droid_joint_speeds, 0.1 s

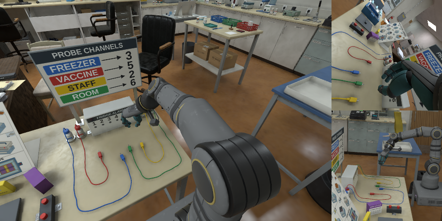R joints -2 -7 -11 115 41 53 -90, 446 37 182, 18 -4 -98, 54 84 6, 16, tips 13 25 104, 20 54 105, 5 54 105. Torso joints 501. Base. Camera 14 119 622, 67 -35 -66, -47 -88 0

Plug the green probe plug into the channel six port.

[-0.06, 0.35, 0.00, 0.06, 0.31, 0.04, -0.93, 0.73, 0.000, 0.000, 0.000, 0.000, 0.000, 0.000, 0.000, 0.000, 0.000, 0.000, 0.000, 0.000, 0.00]
